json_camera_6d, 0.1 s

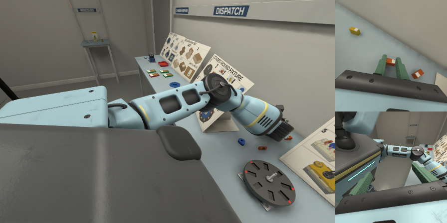R 245 107 34, -74 -27 62, 62 -63 47, 110. L 521 73 630, 57 3 82, 74 43 -53, 25. Base. Head 69 39. Camera 480, 0 -77 -63
{"right": {"position": [0.245, 0.107, 0.034], "rotation": [-0.258, -0.731, -0.631, 0.623, -0.625, 0.470], "gripper": 0.110}, "left": {"position": [0.521, 0.073, 0.630], "rotation": [0.369, -0.903, -0.219, 0.735, 0.428, -0.525], "gripper": 0.025}, "base": [0.000, 0.000, 0.000], "head": [1.196, 0.687]}

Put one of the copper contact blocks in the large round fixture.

{"right": {"position": [0.246, 0.107, 0.034], "rotation": [-0.258, -0.732, -0.631, 0.623, -0.625, 0.470], "gripper": 0.110}, "left": {"position": [0.519, 0.065, 0.619], "rotation": [0.382, -0.899, -0.216, 0.727, 0.436, -0.531], "gripper": 0.000}, "base": [0.000, 0.000, 0.000], "head": [1.196, 0.687]}
